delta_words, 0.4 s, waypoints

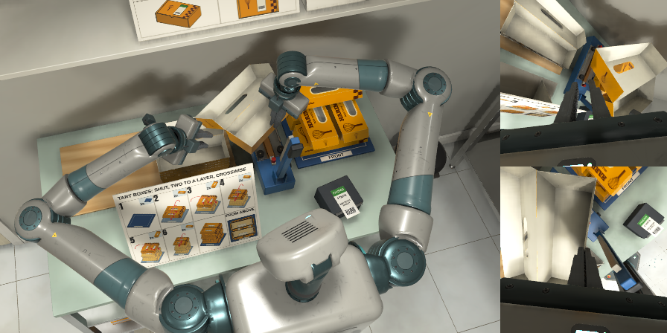R 114 1197 796, -7 100 7, 78 10 -62, 1. L -88 1232 754, 39 78 49, 43 -63 65, 22. Base. Camera 1578, 3 88 48, 100 -3 0

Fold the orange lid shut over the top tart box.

R left 1 near 1 tipaway 0 close 1 L right 30 down 40 away 27 tipaway 13 cw 3 tipright 10 B500500500
